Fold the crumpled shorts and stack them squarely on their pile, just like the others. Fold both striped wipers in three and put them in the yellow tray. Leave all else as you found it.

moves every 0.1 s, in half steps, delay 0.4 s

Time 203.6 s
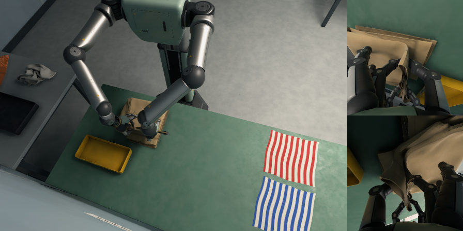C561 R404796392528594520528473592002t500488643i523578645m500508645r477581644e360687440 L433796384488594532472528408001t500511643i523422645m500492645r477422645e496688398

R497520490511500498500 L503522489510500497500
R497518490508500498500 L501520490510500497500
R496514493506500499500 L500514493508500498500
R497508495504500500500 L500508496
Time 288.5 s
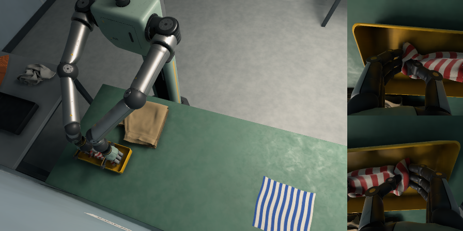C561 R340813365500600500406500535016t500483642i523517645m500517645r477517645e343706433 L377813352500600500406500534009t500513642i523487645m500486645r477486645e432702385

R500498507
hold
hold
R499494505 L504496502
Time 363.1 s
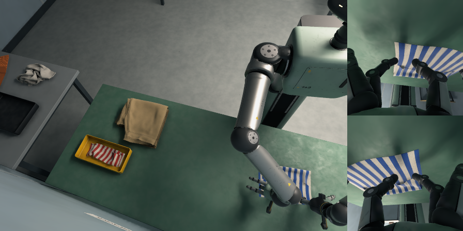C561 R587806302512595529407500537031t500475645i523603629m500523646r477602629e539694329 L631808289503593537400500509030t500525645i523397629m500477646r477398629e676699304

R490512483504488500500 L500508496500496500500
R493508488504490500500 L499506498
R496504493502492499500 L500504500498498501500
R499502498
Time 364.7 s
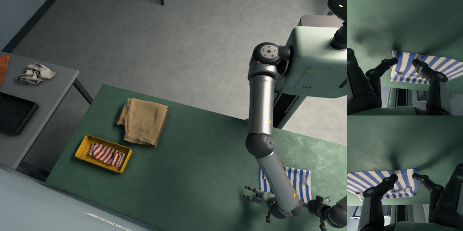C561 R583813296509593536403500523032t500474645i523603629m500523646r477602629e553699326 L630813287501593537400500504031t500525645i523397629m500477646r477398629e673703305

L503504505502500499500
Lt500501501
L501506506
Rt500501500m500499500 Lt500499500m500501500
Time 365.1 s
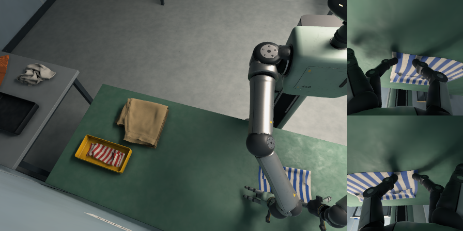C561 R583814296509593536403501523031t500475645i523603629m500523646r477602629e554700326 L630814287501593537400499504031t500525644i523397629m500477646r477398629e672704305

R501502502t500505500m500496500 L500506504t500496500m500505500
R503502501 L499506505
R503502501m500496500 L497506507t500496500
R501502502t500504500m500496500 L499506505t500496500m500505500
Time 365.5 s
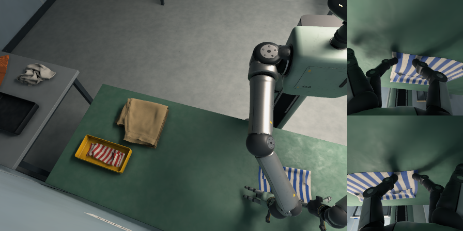C561 R583814296509593536403501523031t500475645i523603629m500523646r477602629e554700326 L630814287501593537400499504031t500525645i523397629m500477647r477398629e672704305

R501502502t500504500m500496500 L499506505t500496500m500505500
R503502501t500504500m500496500 L499506505
R504502502t500504500m500496500 L499504505t500497500m500504500
R504502502t500504500m500496500 L499504505t500497501m500504501
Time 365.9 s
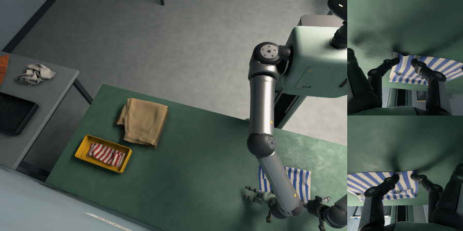C561 R584814295509593536403501523023t500478645i523603629m500519646r477602629e554701326 L629814287501593537400499504023t500521644i523397629m500481646r477398629e671704306

R503502501t500504500m500496500 L497504507t500497501m500504501
R503502501t500504500m500496500 L497504507t500497501m500505500
R503502501t500504500m500496500 L496506505t500496501m500506500
R502502503m500496500 L496506505t500495500
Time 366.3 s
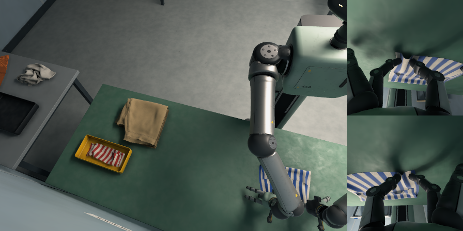C561 R585814295509593536403501523015t500482644i523603629m500515646r477602629e555701326 L628814287501593538400499504015t500518644i523397629m500485646r477398629e670704306

Rt500503500m500496500 Lt500498500m500504499
R499502503t500503501m500496500 Lt500490496i500502502m500518492r500502502
Rt500503501m500496500 Lt500480490i500506505m500533482r500506505
Rt500504500m500495500 Lt500473485m500539473
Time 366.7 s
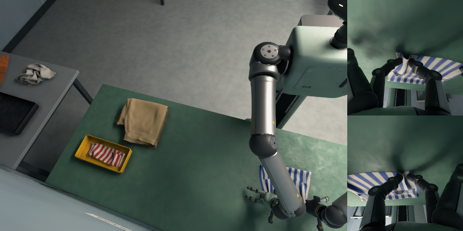C561 R586814295509593536403501523006t500486644i523603629m500510646r477602629e557701326 L627813287501593538400500504010t500515645i523397629m500487647r477398629e669704306

Rt500505500m500495500 Li500506505m500535475r500506505
Rm500494500 Lt500475486i500506505r500506505
Rt500505498m500491496 Li500507505r500507505
Rt500517492i500497502m500475486r500496503 Li500507505r500507505
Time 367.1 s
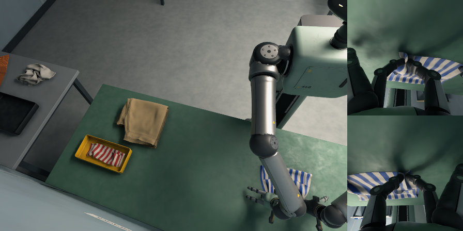C561 R586814295509593536403501523001t500488645i523603629m500507647r477602629e557701326 L627814287501593538400499504000t500512644i523401632m500494645r477401632e668704306

Rt500527485i500494505m500462473r500494505 Li500506504
Rt500530482i500494505m500459468r500494505 Li500506504r500505503
Ri500494505m500460469r500494505 Lm500535476
R496504505i500494505m500460469r500493505
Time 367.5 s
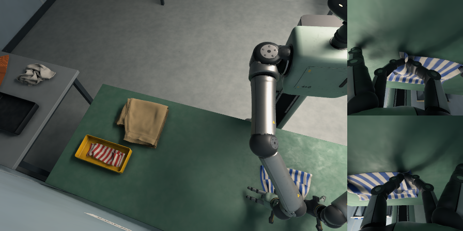C561 R586814295509593536403501523000t500489646i523603629m500505648r477602630e557701326 L626814287501593538400499504000t500511644i523408638m500494645r477408638e668704306

Rt500528483i500493505r500493504 Li500502501r500503502
Rt500527484i500493505r500493504 Lr500503502
Ri500496503r500493504 Li500502501r500502501
Ri500496502r500494504 Li500504502r500500499
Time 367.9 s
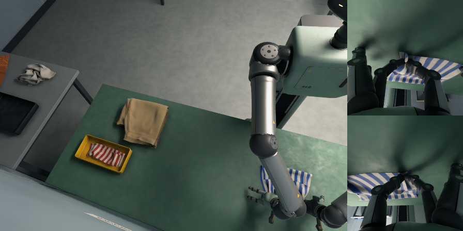C561 R586814295509593536403501523000t500490645i523595635m500504647r477595635e557701326 L627814287501593538400499504000t500511644i523412640m500494645r477414642e668704306

Ri500499501r500494503 Lr500500499
Ri500499500r500494503 Li500505503r500502501
Ri500497501r500494503 Li500505503r500505502
Ri500498501
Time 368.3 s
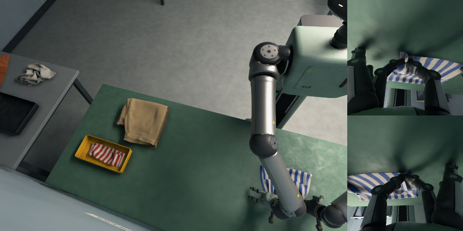C561 R586814295509593536403501523000t500492644i523589640m500504647r477586641e557701326 L627814287501593537400500504000t500511644i523412640m500494645r477417643e668704306

Ri500495502
Ri500494503 Lr500502501
hold
Ri500494503
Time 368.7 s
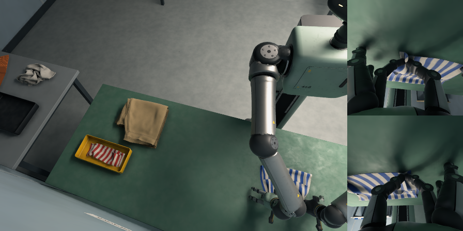C561 R586814295509593536403501523000t500492644i523586641m500504647r477579644e557701326 L627814287501593537400500504000t500512644i523413641m500494645r477420644e668704306

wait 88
R498496508496500500500 L505498509496500500500
R498488513488500500500 L506488513488500503500
R499476517482500502500i500496502 L506478517482500504500
R503470520478498502500m500462470 L504470518477500505500i500502501
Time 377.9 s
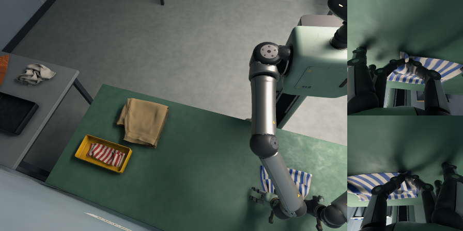C561 R586814295509593536403500523000t500491644i523583643m500504647r477578645e557701326 L627814287501593537400500504000t500512644i523414641m500494644r477423645e668704306

R504468521472498501500 L504468521474500504500t500479489i500502501m500528483r500501500
R505472523472500501500i500499500 L505470523473500505500t500485493i500503501m500520490r500503501
R503474524472500501500 L505474523474500507500t500489495m500515493r500502501
R505478523472500501500 L505478523475498506500i500502501r500499500
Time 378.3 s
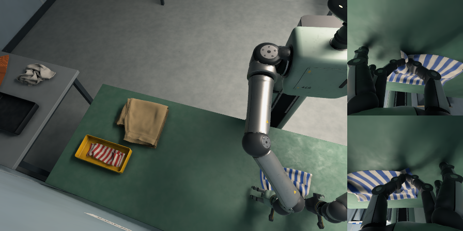C561 R586812296508595529403501523000t500494643i523579645m500503647r477578645e548697327 L627812289500595530400499505000t500512644i523417643m500495644r477423645e678701304

R504486514484500500500m500462470 L502486515483500503500t500488495i500502501
R501494506t500523486 Li500502501
R501500502500500500500t500518489i500494502m500469477r500494502 L501500502500500500500i500501500
Rt500511493i500493503m500478485r500493503 Li500501500
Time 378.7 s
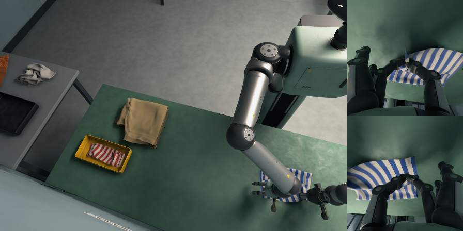C561 R586806300506599509402504522000t500494643i523577645m500504647r477578645e534690331 L628806293496599510400496505000t500512644i523420644m500494645r477425646e692696303

Rt500505497i500493503m500487492r500493503 L501500502
Rt500498500i500494502m500497498r500493502
Rt500497500i500505498m500498499r500505498
Ri500512495r500512495
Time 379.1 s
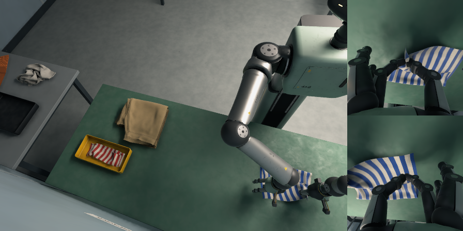C561 R587804302506600501402506521000t500494643i523576645m500504647r477576646e530689333 L628804294495600503400495505000t500513645i523422645m500495645r477423646e695695303

Ri500516493r500516493
Ri500513494r500513494
Rt500506497i500510495m500488493r500510495
Rt500516491i500505497m500474482r500505497
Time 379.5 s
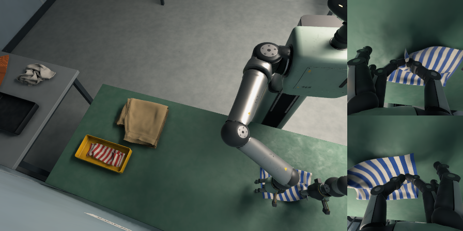C561 R587804302506600501402506521000t500491643i523570648m500506647r477569648e530689333 L628804294495600503400495505000t500513645i523422645m500495645r477423646e695695303

Ri500495503m500475483r500496502
Rt500509495i500493504m500485491r500493504
Rt500492502i500499500m500508503r500499500
Ri500518487m500506503r500518487
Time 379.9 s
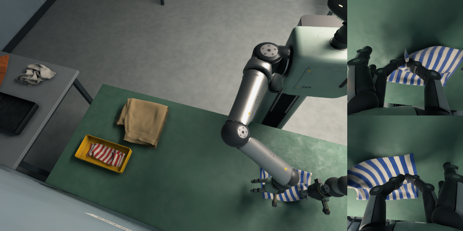C561 R587804302506600502402506521000t500491643i523587641m500504646r477587641e530689333 L628804294495600503400495505000t500513645i523422645m500495645r477423646e695695303

hold
Rm500501501
Rm500499500
Rt500499501m500498499
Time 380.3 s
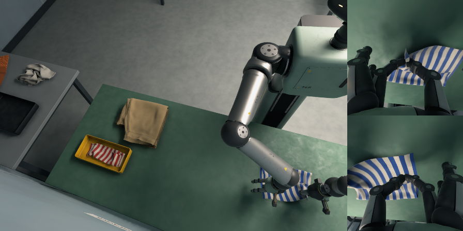C561 R587804302506600502402506521000t500491642i523584643m500504645r477584642e530689333 L628804294495600503400495505000t500513645i523422645m500495645r477423646e695695303

Rm500498499
Rt500503498i500499501m500488494r500499501
Rt500514493i500494505m500474484r500495505
Rt500523488m500465474r500494505
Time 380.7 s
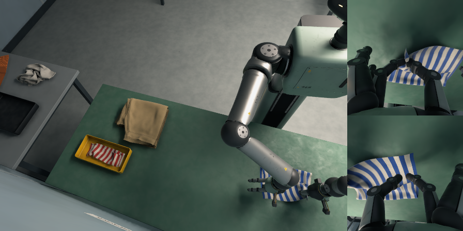C561 R587804302506600502402506521006t500484644i523602629m500508648r477602629e530689333 L628804294495600503400495505000t500513645i523422645m500495645r477423646e695695303

Rt500520489i500494505m500471478r500494505
Rt500514493i500494505m500480486r500494505
Rt500507496i500493505m500488493r500494505
Rt500500499i500493505m500497498r500493505
Rt500494501i500493504m500506502r500493505
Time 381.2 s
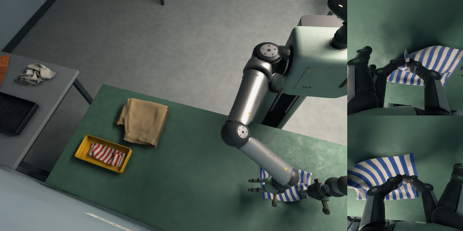C561 R587804302506600502402506521000t500487642i523598633m500499643r477599632e530689333 L628804294495600503400495505000t500513645i523422645m500495645r477423646e695695303

Ri500495503r500497502
Rt500497501i500498501m500503502r500501499
Rt500510496m500485492r500505497
Rt500521490i500499500m500471480r500505496
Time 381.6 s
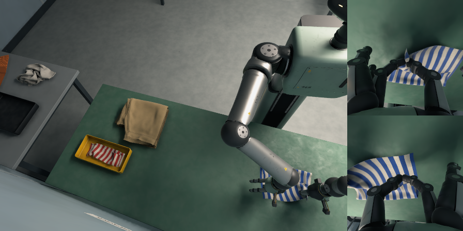C561 R587804302506600502402506521000t500486642i523591639m500499643r477592638e530689333 L628804294495600503400495505000t500513645i523422645m500495645r477423646e695695303

Rt500523489i500498501m500470477r500503498
Rt500517492i500493504m500478484r500499501
Rt500510495i500493504m500486490r500495503
Rt500503498i500493504m500494496r500494504
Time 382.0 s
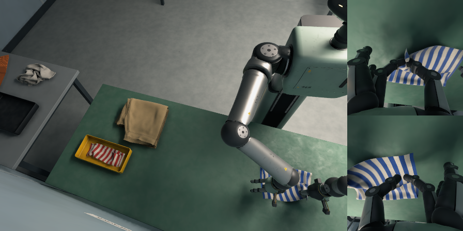C561 R587804302506600502402506521000t500484642i523587641m500501643r477588641e530689333 L628804294495600503400495505000t500513645i523422645m500495645r477423646e695695303

Rt500498500i500494503m500501500r500494503
R500498500503500501500t500495501i500501500m500506502r500501500
R500498500507500500500t500490502i500512493m500518504r500509494
R501498497513498499500t500485502i500521487m500527504r500517488
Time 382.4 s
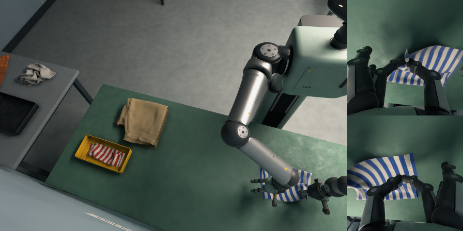C561 R587804302506600502402506521000t500487642i523581644m500498642r477587641e530689333 L628804294495600503400495505000t500513645i523422645m500495645r477423646e695695303

R500500496518498498500i500518488m500524503r500513491
R502504492519498500500t500492501m500514501r500509493
R501506490522496501500t500497501i500506495m500505500r500506494
R502508487522496501500t500500501
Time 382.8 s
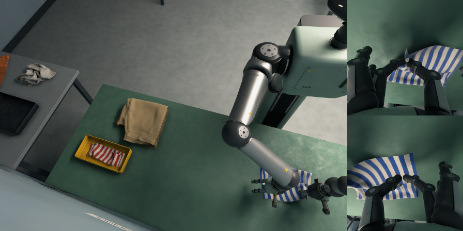C561 R587804302506600504402505521006t500482642i523581644m500505644r477586642e531689332 L628804294495600503400495505000t500513645i523422645m500495645r477423646e695695303

R503510486521498499500i500504496m500499500
R502512485519498500500t500502500i500503497
R502514485514498501500
R503518486509498499500i500504496m500499500r500504496
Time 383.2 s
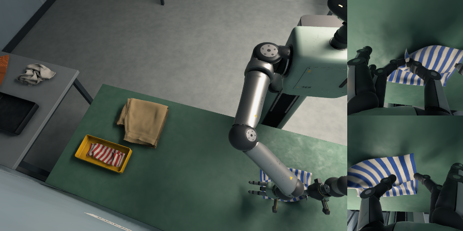C561 R587805300506598519402503520039t500471644i523598633m500528647r477599633e538691329 L628804294495600503400495505000t500513645i523422645m500495645r477423646e695695303

R503518489t500501500m500499500
R502512496
R500504500t500501500m500499500r500506494
Rm500499500
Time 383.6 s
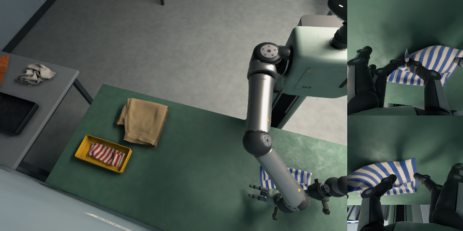C561 R587808297506594533402500518037t500472645i523600632m500527647r477598633e551695326 L628804294495600503400495505000t500513645i523422645m500495645r477423646e695695303

hold
Rr500504496
R499500503
R499504503
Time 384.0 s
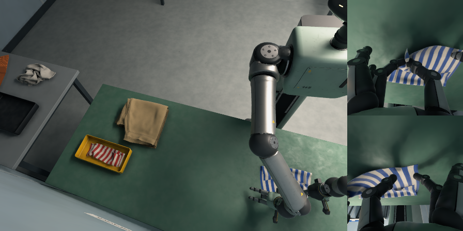C561 R588811295506594534402500518036t500473645i523600632m500526647r477598633e556698326 L628804294495600503400495505000t500513645i523422645m500495645r477423646e695695303

R499508503
R499512503
R499514503r500504496
R499510503
R499504503
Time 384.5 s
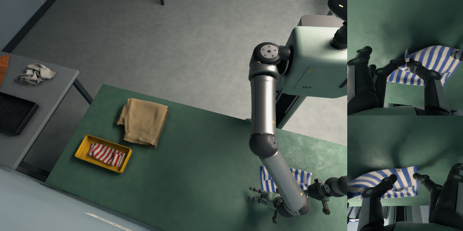C561 R588812295506594534402500518035t500473645i523600632m500525647r477599633e556699326 L628804294495600503400495505000t500513645i523422645m500495645r477423646e695695303

hold
Rt500500501r500504496
hold
hold
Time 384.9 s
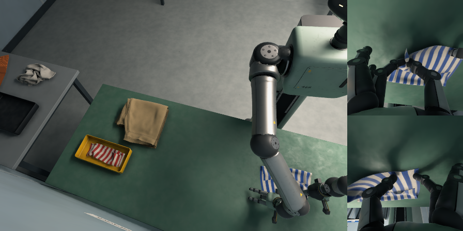C561 R588814294506594534402500518035t500473644i523600632m500525647r477598633e557700326 L628804294495600503400495505000t500513645i523422645m500495645r477423646e695695303

R500504504i500503497m500499500
R502504503t500503500m500496500
R504504502t500504500m500495500
R504504502t500504500m500495500
R504504502t500504500m500495500
R504504502t500504500m500495500
R502504503t500504500m500495500
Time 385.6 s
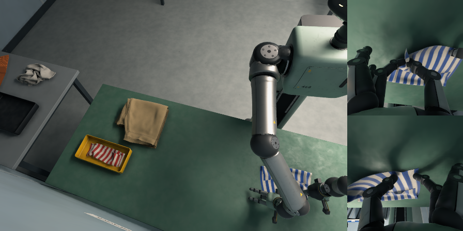C561 R588814294507594534402501518032t500475645i523599632m500525647r477598633e558701326 L628804294495600503400495505000t500513645i523422645m500495645r477423646e695695303

R502504503m500495500
R504504502t500503501m500495500
R504504502t500503501m500495500
R502504503t500503501m500496500
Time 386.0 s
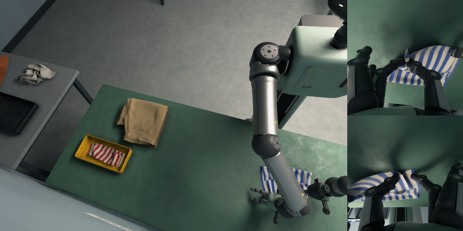C561 R590814294507594534402501518022t500479644i523599632m500519646r477598633e559701326 L628804294495600503400495505000t500513645i523422645m500495645r477423646e695695303

R502504503t500503501m500495500
Rt500504500m500495500
Rm500495500
Rt500504500m500495500
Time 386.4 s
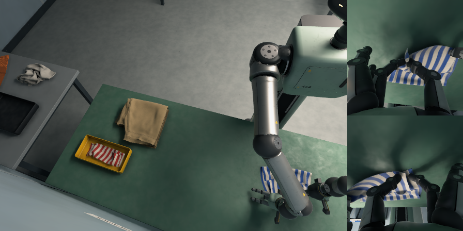C561 R591814294507594534402501518013t500484644i523599632m500514646r477598633e560701325 L628804294495600503400495505000t500513645i523422645m500495645r477423646e695695303

Rm500495500
Rt500504501m500495500
Rt500504500m500495500
Rt500505500m500494499
